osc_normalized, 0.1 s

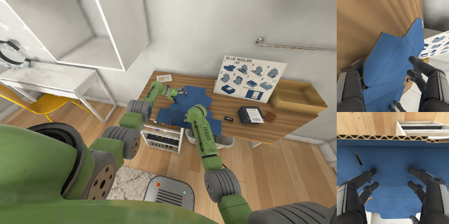R 563 -75 26, 42 1 -91, -1 100 1, 68, tips 18 -43 146, 18 41 145, -18 43 147, -18 -43 147. L 748 33 52, 39 -70 -60, 28 -53 80, 70, tips 18 43 147, 18 -43 147, -18 -45 147, -18 42 147. Base. Camera 101 -30 724, 57 17 -80, 24 -97 -3

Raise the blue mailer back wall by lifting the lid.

[0.000, 0.000, 0.000, 0.000, 0.000, 0.000, -0.12, 0.000, 0.000, 0.000, 0.000, 0.007, 0.004, 0.000, 0.000, 0.000, 0.000, 0.000, 0.000, 0.000, 0.000, 0.000, 0.000, 0.000, 0.000, -0.10, 0.000, 0.000, 0.000, 0.000, 0.000, 0.000, 0.000, 0.000, 0.000, 0.000, 0.000, 0.000, 0.000, 0.000, 0.000]
